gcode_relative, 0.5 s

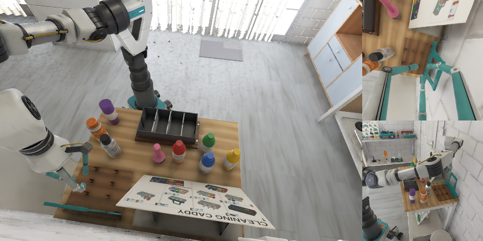R 547 -583 245, 6 -8 -99, 37 -92 10, 28, tips 0 -21 200, 18 10 200, -18 10 199. Base. Camera 839 -474 782, -36 40 -84, 71 70 3

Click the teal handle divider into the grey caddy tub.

G91 G1 X16.3 Y-55.8 Z-13.4 A-1.0 B0.4 C11.0 S28.2
